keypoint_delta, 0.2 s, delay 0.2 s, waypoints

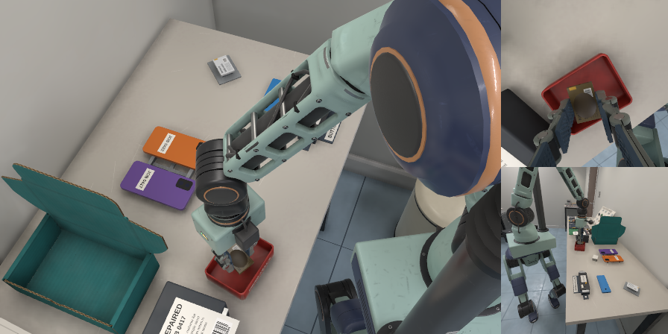R -65 848 342, 0 100 1, 76 0 65, 33. Base. Camera 917, -4 85 52, 100 5 0

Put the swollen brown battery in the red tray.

R502522504505500504496500497 B500500500
